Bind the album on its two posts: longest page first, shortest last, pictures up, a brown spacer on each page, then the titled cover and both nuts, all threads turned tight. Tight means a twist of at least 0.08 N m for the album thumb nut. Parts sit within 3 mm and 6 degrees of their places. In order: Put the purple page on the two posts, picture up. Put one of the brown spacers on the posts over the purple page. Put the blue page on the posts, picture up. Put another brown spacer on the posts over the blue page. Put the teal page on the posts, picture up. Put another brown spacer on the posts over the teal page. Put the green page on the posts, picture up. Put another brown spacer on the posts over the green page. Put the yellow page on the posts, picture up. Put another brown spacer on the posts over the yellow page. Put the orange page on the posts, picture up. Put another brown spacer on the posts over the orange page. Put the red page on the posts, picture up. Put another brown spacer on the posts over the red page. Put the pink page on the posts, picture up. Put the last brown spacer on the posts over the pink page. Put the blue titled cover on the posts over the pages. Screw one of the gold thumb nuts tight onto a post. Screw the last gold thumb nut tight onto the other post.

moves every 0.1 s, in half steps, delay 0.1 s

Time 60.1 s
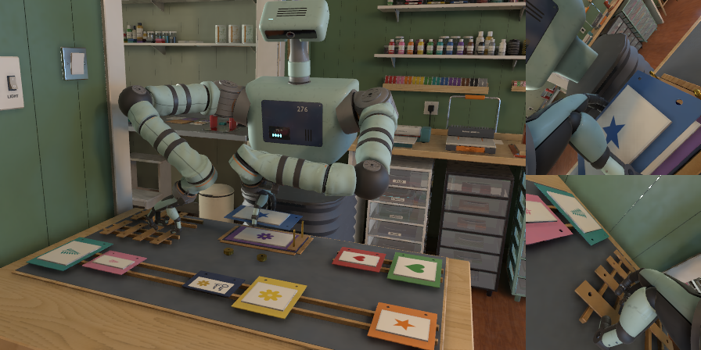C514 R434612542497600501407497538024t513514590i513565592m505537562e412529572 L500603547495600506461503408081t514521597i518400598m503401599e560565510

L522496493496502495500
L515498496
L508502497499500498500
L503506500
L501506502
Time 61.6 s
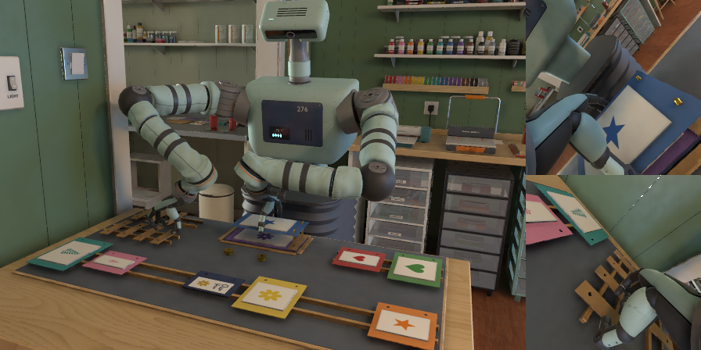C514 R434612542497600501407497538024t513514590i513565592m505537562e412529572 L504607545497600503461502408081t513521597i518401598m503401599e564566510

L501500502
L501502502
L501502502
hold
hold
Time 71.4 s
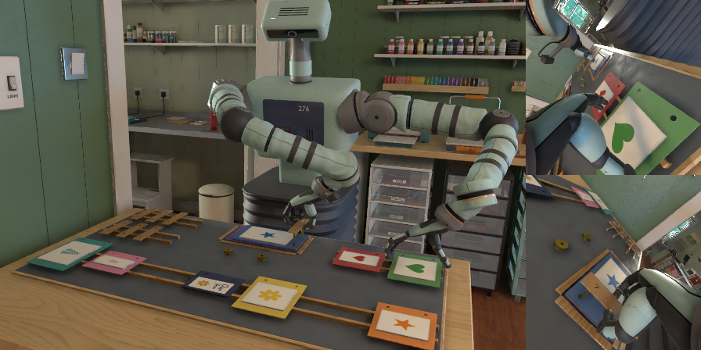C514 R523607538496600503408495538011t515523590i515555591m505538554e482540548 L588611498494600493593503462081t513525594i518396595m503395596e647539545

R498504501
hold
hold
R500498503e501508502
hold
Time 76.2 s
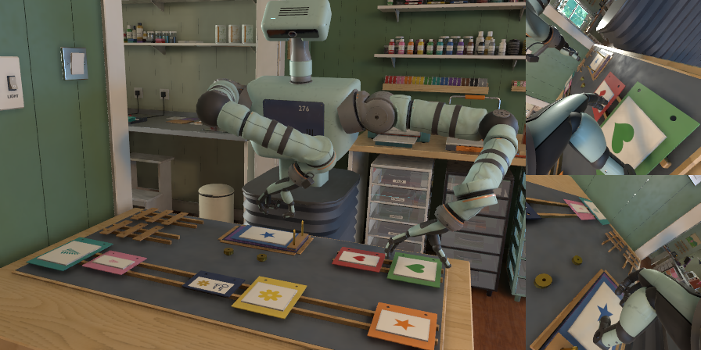C514 R502597534497600504408496538025t514513591i513565591m505536562e462528546 L588611498494600493593503462081t513525594i518396595m503395596e647539545

R395496485502500499500
R394498483e421488518
R394498483503500500500e424490523
R394496483
R395496482
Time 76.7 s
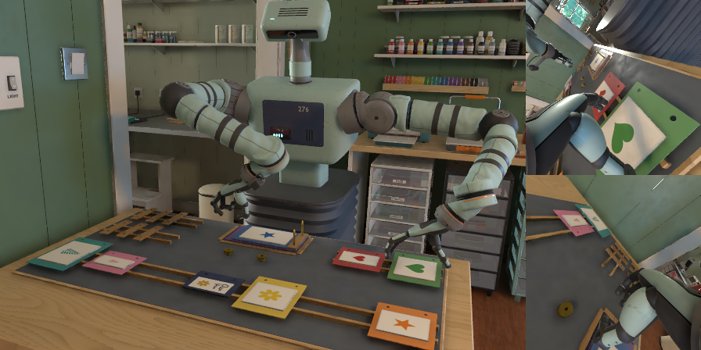C514 R473597528498600506407496538025t514513591i513565591m505536562e440524552 L588611498494600493593503462081t513525594i518396595m503395596e647539545

R397498483
R395496485500500500500
R394496483502500499500
R394498483
R395496482e459498532
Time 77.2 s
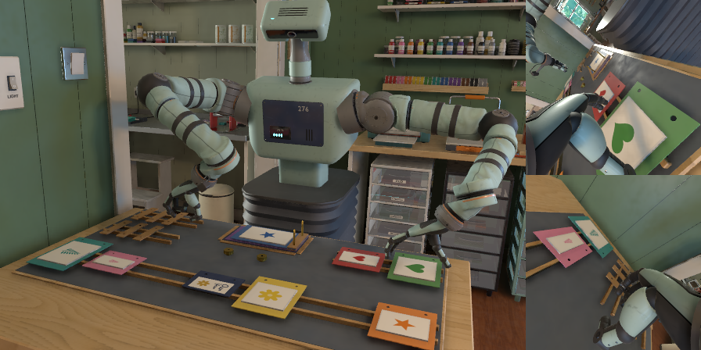C514 R444597523499600507407497538025t514513591i513565591m505536562e425520561 L588611498494600493593503462081t513525594i518396595m503395596e647539545

R397496483501500502500e465506527
R395498485e471504525
R395498485500500500500
R395496482
R395500482500498500500
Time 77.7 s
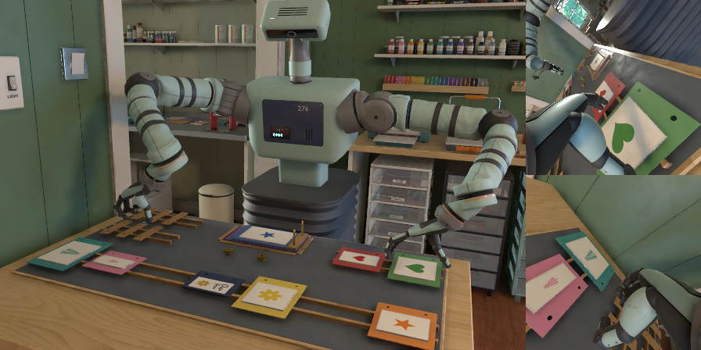C514 R415597518500600508408497538025t514513591i513565591m505536562e416520569 L588611498494600493593503462081t513525594i518396595m503395596e647539545

R397502483
R402512484500500500500
R407528483500500500500
R419542486
R436552489
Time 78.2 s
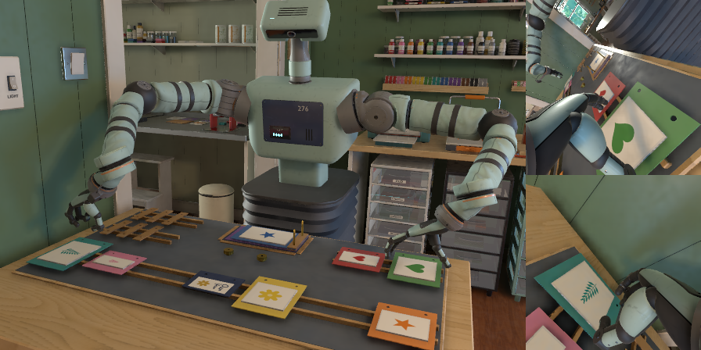C514 R389603513501600510407497538025t514513591i513565591m505536562e415529569 L588611498495600493593503462081t513525594i518396595m503395596e647539545

R457546493
R478532497
R493518500
hold
hold
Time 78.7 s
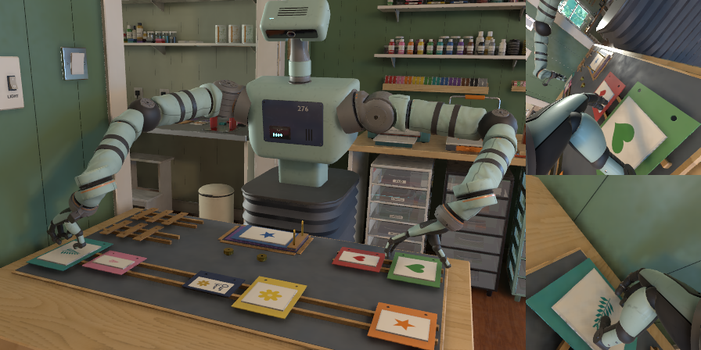C514 R382611512500600509407497537025t514513591i513565591m505536562e418537567 L588611498495600493593503462081t513525594i518396595m503395596e647539545

R501498502500500500500
hold
hold
Rt500499501i500502501m500500501
Rt500492507i500512504m499504511
Rt500479510i501529504m498523530
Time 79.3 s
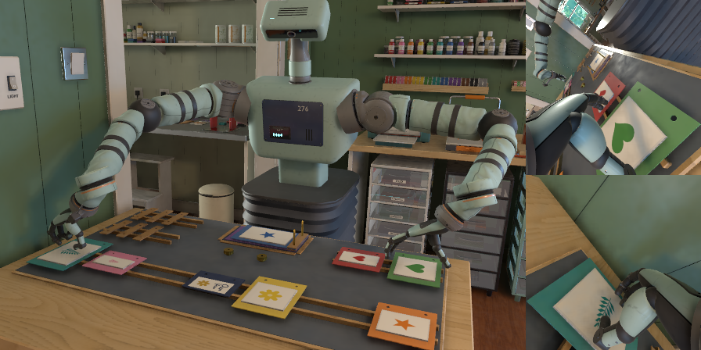C514 R382611512500600509407497537026t514513591i513566592m505536563e418537566 L588611498495600493593503462081t513525594i518396595m503395596e647539545

Rt500467505i503537499m498555532
Rt499464493i505531494m499567517
Ri504518493m500550501
hold
Rm500510495
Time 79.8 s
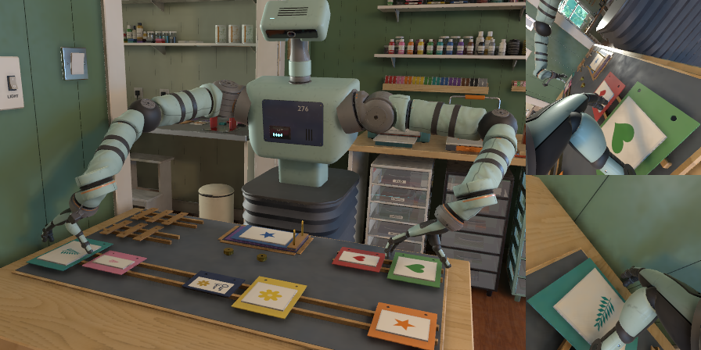C514 R383611512500600509407497537081t513471592i518610590m503605594e418537566 L588611498495600493593503462081t513525594i518396595m503395596e647539545

Rt500498497
R501498504t500504503i500495504m500497503
R500502507m500496504
R502510509m500496504
R502518509t500501501i500501500m500501500
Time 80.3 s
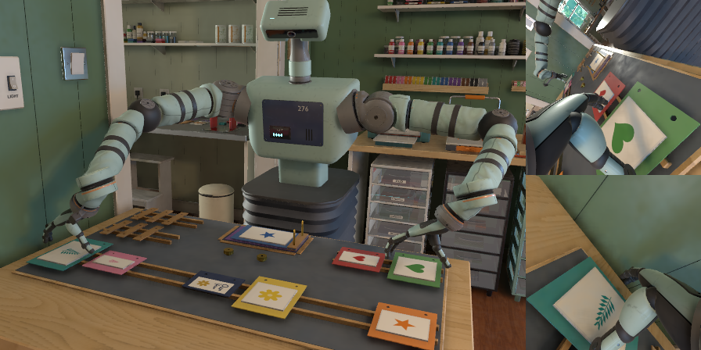C514 R383613512500600509407497537081t513473593i518605593m503605595e418538567 L588611498495600493593503462081t513525594i518396595m503395596e647539545

R500520507t500501501i500499501m500499500
R501516504t500499499m500499500
R501508502t500500499
Rt500503501i500496502m500498501
Rt500501500i500499500m500501500
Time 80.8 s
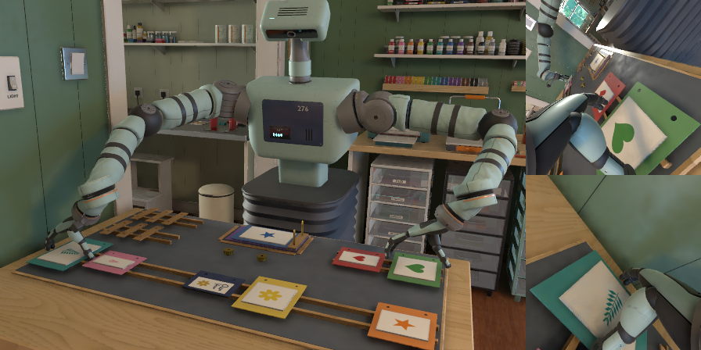C514 R383617513500600509407497537081t513474593i518604594m503604595e419541566 L588611498495600493593503462081t513525594i518396595m503395596e647539545

Rt500503502i500498501m500499500
Rt500503502i500498501m500499500
Ri500498501
Rt500501500i500500501m500501500
Rt500499500i500501500m500501500
hold
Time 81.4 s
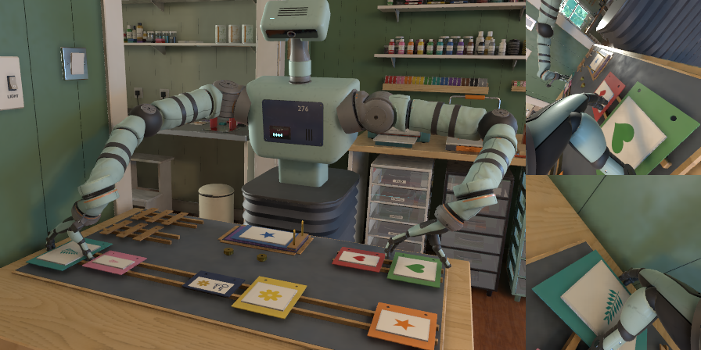C514 R383617513500600509407497537081t513476595i518603596m503604596e419541566 L588611498495600493593503462081t513525594i518396595m503395596e647539545

hold
Ri500499500m500499500
Rm500500501
R501496504t500504503i500496503m500496504
Ri500498502
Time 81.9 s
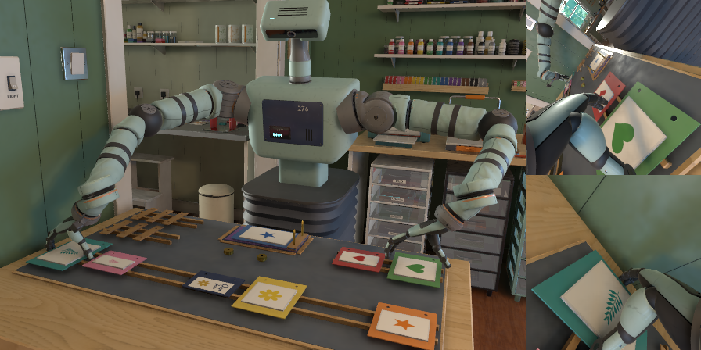C514 R383616513500600509407497537081t513476596i518601596m503604597e419541566 L588611498495600493593503462081t513525594i518396595m503395596e647539545

Ri500497503m500494504
R500496503t500499498i501500500
R500494503t500499499i500500499m500499500
R500490503i500500499m500501499
R500482503i500502499m500503498
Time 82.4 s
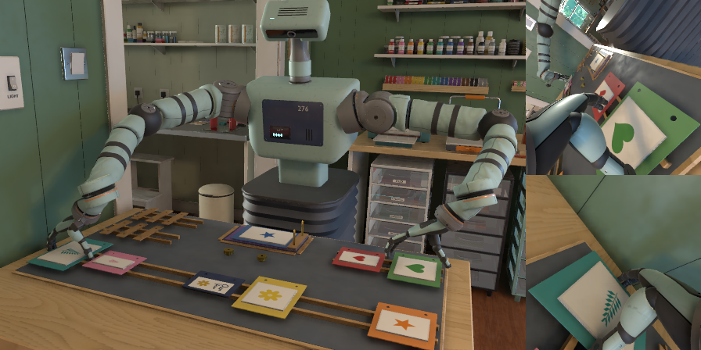C514 R383616513500600509407497538081t513477596i518601597m503600600e418540567 L588611498495600493593503462081t513525594i518396595m503395596e647539545

R501472504t500498499i500503498m500504497
R501470504m500504497
R500478503
R500486503t500499499
R500492503
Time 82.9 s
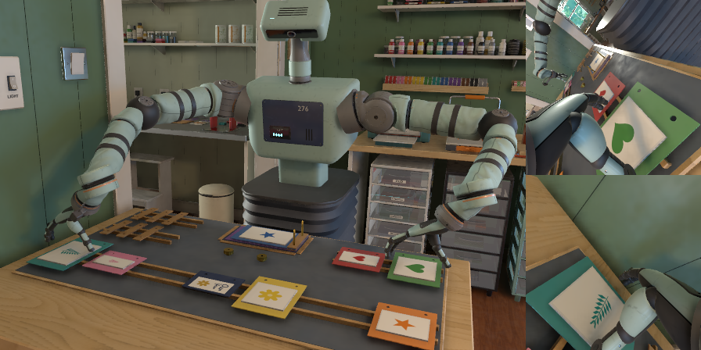C514 R383610513500600509407497537081t513475595i518603595m503605596e417535567 L588611498495600493593503462081t513525594i518396595m503395596e647539545

hold
hold
R500500503
R498502504 L501494504
R498502504 L501494504498502501500
R498502504499502498500
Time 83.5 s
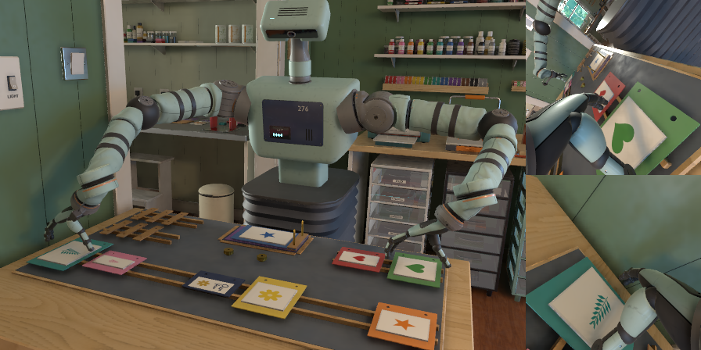C514 R383611513500600509407497537081t513475595i518603595m503605596e417536567 L588611498494600493592503462081t513525594i518396595m503395596e647539546

hold
hold
hold
R500502503
R500508503
R500516503
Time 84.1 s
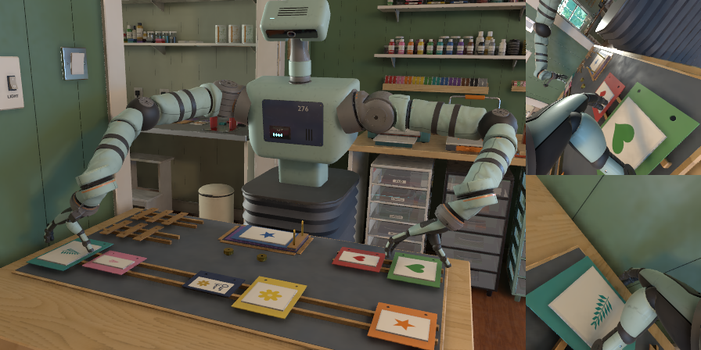C514 R383612513501600509408498538081t513475595i518603595m503605596e417537567 L588611498494600493592503461081t513525594i518396595m503395596e647539546

R500520503
R500518503
R500512503
hold
R501498504
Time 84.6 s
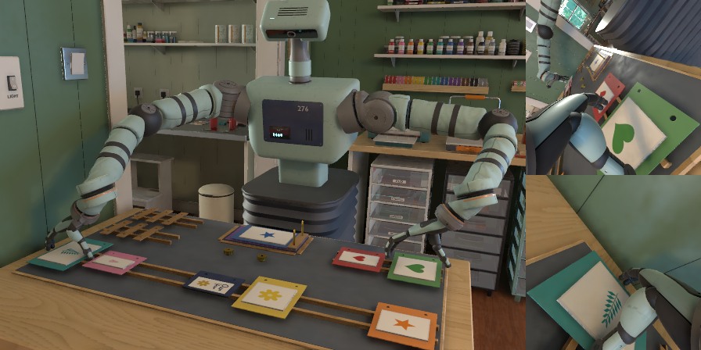C514 R383617513501600509408498538081t513474594i518603595m503605596e419541566 L588611498494600493592503461081t513525594i518396595m503395596e647539546

hold
hold
Rt500503502i500499501m500496502
Rt500505504i500496503m500494504
Rt500505503
Rt500502501i500496503m500495503
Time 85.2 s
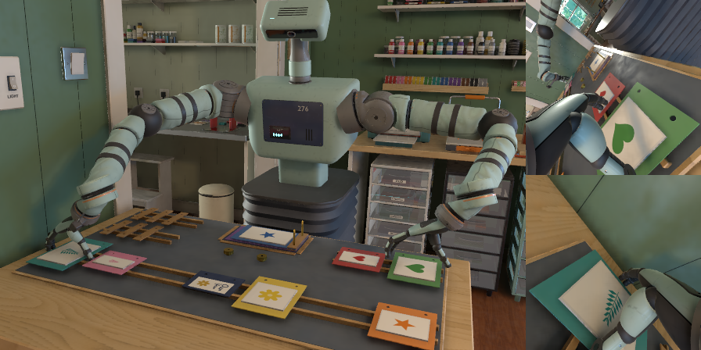C514 R383617513501600509408498538081t513477597i518602596m503601599e419541566 L588611498494600493592503461081t513525594i518396595m503395596e647539546

Rt500499499i499500500m500499500
Rt500501500i500499500
Rt500502501
R500498503t500504502i500498501m500499501
Rm500498501
R500496503i500497502
hold
R500494503m500498501
R500492503
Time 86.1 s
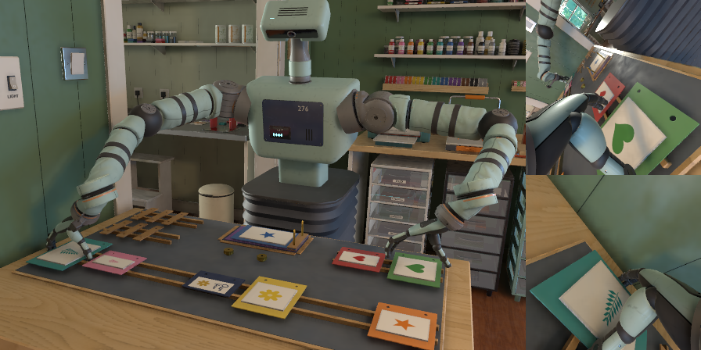C514 R383616513501600509408498538081t513478597i518600597m503600599e419541566 L588611498494600493592503461081t513525594i518396595m503395596e647539546

R501490504
R501488504
R500486503
R500484503
R500486503
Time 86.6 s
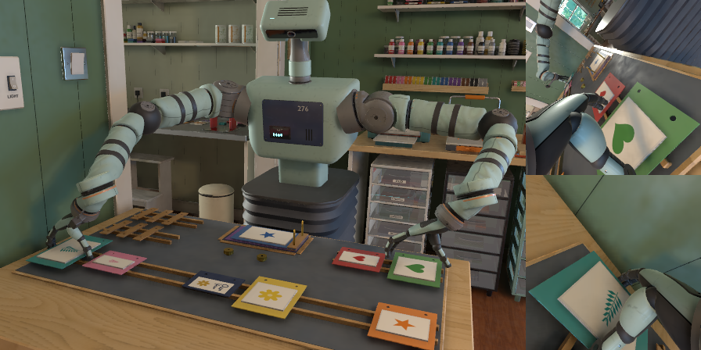C514 R383614513501600509408498538081t513478597i518600598m503600600e418538567 L588611498494600493592503461081t513525594i518396595m503395596e647539546

R500486503
R501480504
R505474506501502502500
R513466507500506500500
R520460510500508500500
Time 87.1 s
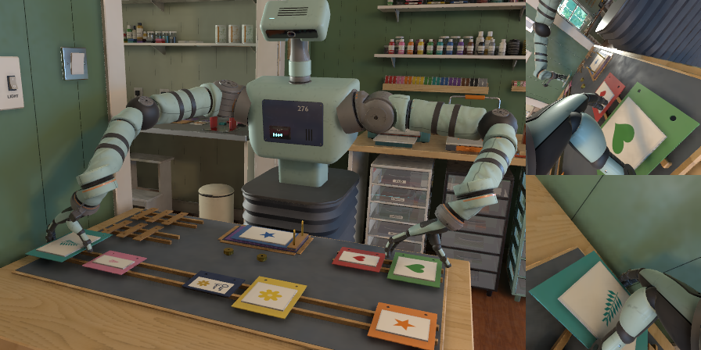C514 R384609513501600509408497539081t513478597i518600598m503600600e416534568 L588611498494600493592503461081t513525594i518396595m503395596e647539546

R531458514500514500500
R542460518500518500500
R550466520500522500500
R557474522502526499500
R561484524502528499500
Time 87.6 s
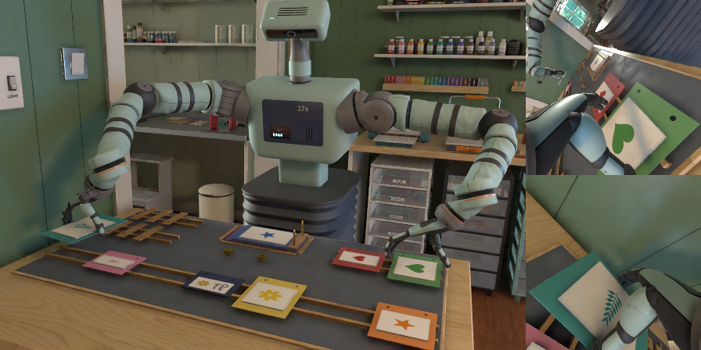C514 R394600517501600508416497553081t513478597i518600598m503600600e416525569 L588611498494600493592503461081t513525594i518396595m503395596e647539546

R565490526500528497500
R568494526500528497500
R568498526500530500500t499503501
R568498526500530500500
R568498526502530499500
